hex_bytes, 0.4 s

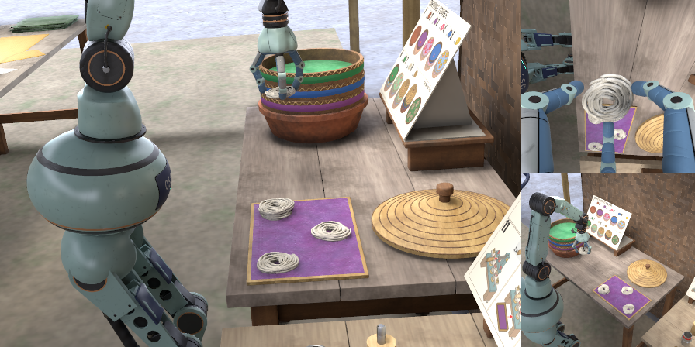R 9 465 1640, 0 100 -1, 91 0 -42, 72, tips 0 -45 147, 37 22 147, -39 23 146. Base. Camera 690, -3 38 92, 100 8 0

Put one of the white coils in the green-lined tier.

C4C65C73E80080080098E800800800800800800800800800800800800
